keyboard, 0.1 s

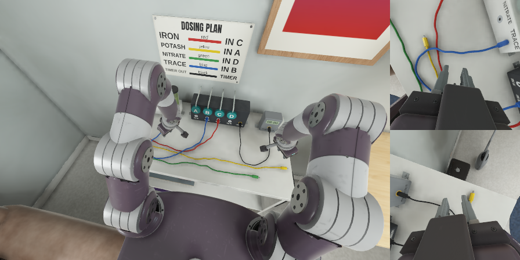R 419 671 354, 39 91 13, 32 0 -95, 32. L -148 671 473, -27 93 26, 70 0 71, 32. Base. Camera 752, 0 81 59, 100 0 0

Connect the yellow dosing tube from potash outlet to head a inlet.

R> f1 s9 e3 L> a23 f1 s4 q3
